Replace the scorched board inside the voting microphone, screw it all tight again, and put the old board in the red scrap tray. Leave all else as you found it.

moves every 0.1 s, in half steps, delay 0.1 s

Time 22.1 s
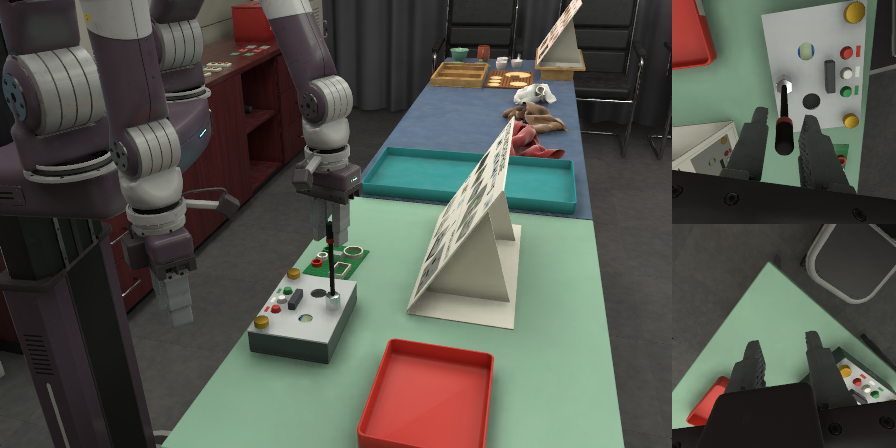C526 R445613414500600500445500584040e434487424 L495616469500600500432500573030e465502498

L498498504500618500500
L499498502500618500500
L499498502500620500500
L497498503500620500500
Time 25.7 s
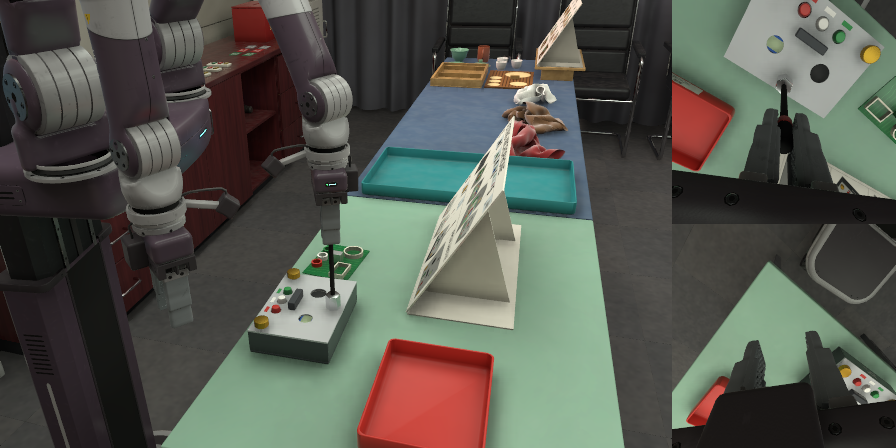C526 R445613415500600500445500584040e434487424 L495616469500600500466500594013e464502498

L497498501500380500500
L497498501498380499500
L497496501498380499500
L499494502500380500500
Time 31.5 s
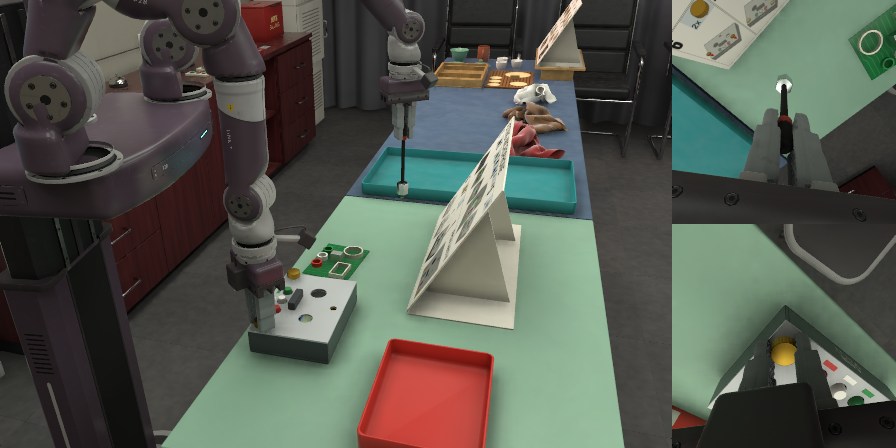C526 R466648457500600500437501578023e457521456 L534606568500600500405500468013e482502556

R498498499500392500500
R499498497502382501500e503500499 Le500500500
R499498497502382501500e506500500
R499498497500382500500e525498502 Le504500500
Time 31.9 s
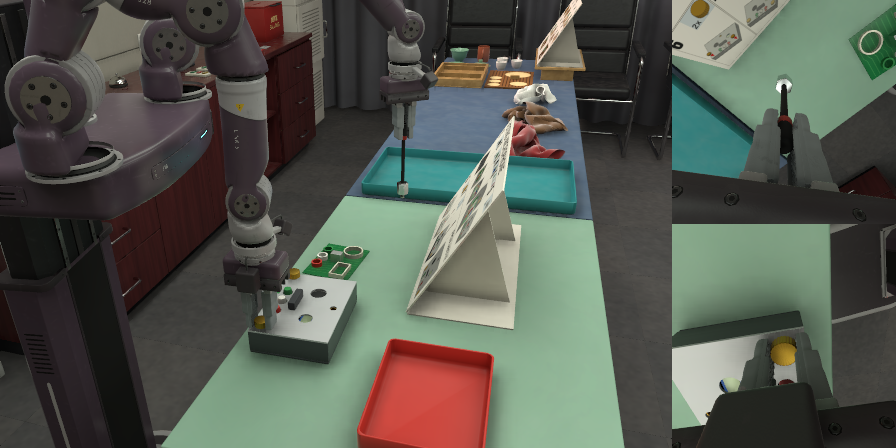C526 R465648457501600500400501504023e458521456 L534606568500600500405500468013e482502556

R499498497500382500500
R499498497500380500500e517498501 Le500504500
R499498497500380500500
R501498498500382500500
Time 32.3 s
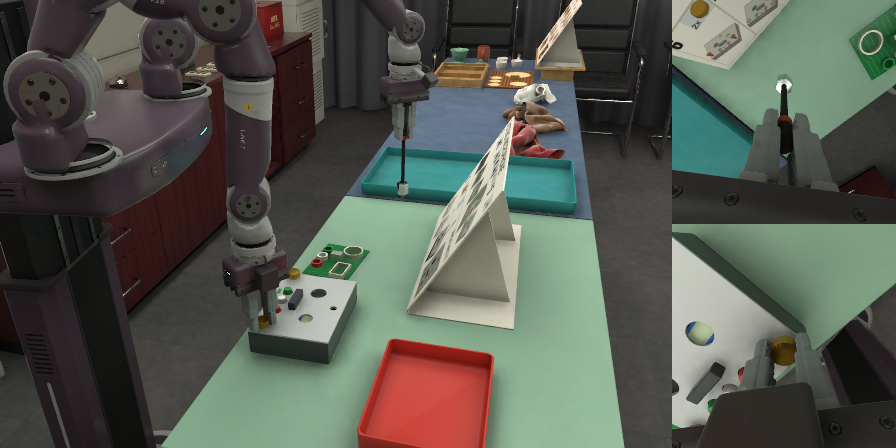C526 R465648457501600500434500425023e462521456 L534606568500600500405500468013e482502556

R501498498500382500500
R501498498500380500500
R500498500500382500500
R500498500500382500500
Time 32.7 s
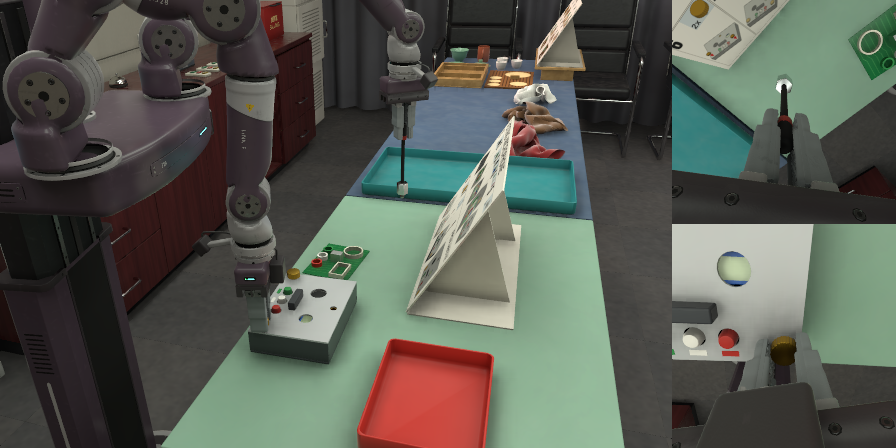C526 R465648457500600500517499402023e463521456 L534606568500600500405500468013e482502556

R500498500502380501500
R500498500502380501500
R500498500502380501500
R499498502502382501500
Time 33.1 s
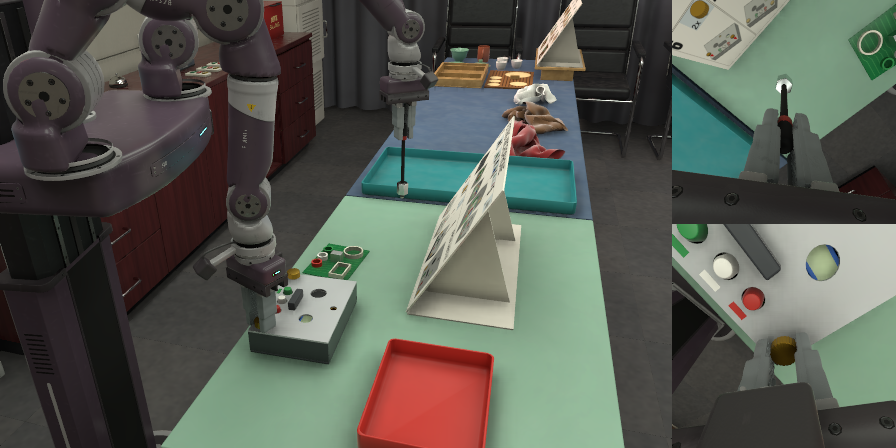C526 R465648457500600499588499452023e464520456 L534606568500600500405500468013e482502556

R499498502502382501500
R499498502502380501500
R499498502502380501500
R499498502502382501500
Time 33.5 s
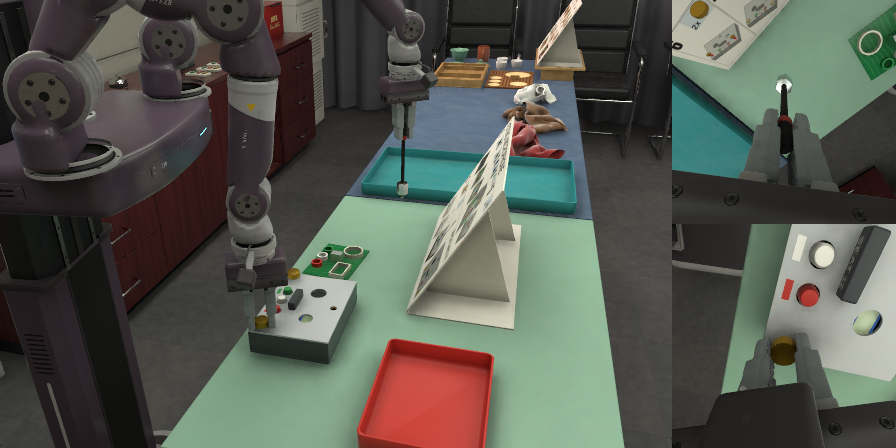C526 R466648457501600499592500539023e464520457 L534606567500600500405500468013e482502556

R497498501502382501500
R497498501502380501500e508500501 Le500504500
R497498501500408500500
R497498501500456500500
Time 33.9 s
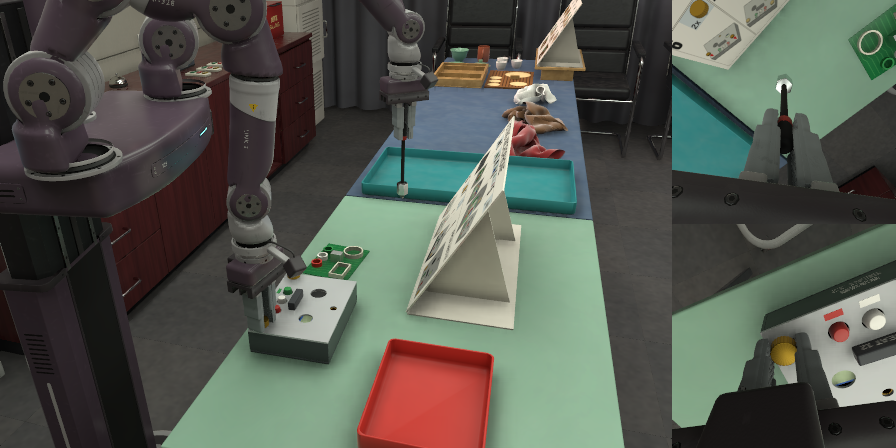C526 R466648457501600500535500594023e465520457 L534606568500600500405500468013e482502556

hold
hold
R497498501500500500517
hold
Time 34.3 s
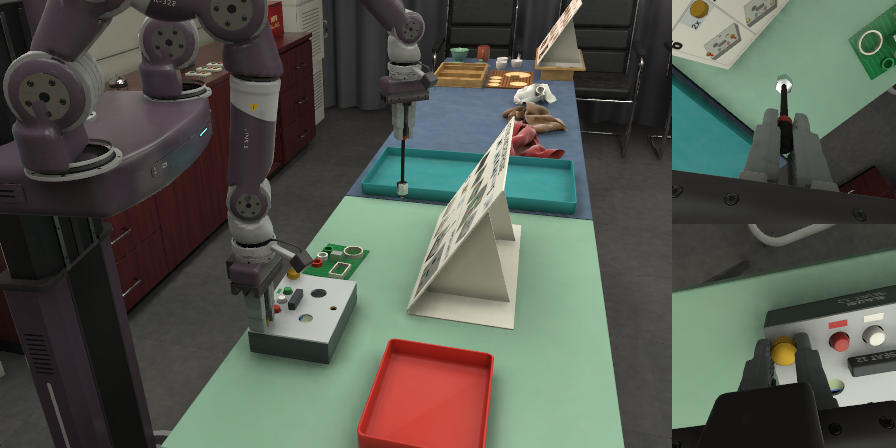C526 R466648457501600500529500596032e465520457 L534606568500600500405500468013e482502556

hold
hold
R497498497500510500500
R497498497500550500500
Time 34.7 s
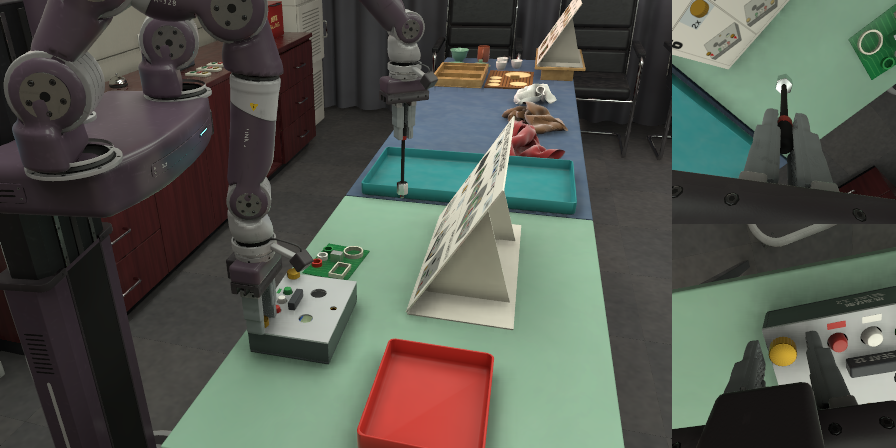C526 R466648457501600499532500595040e465520457 L534606568500600500405500468013e482502556

R498500499500594500500
R498500499500616500500
R498498499500620500500
R498498499500620500500
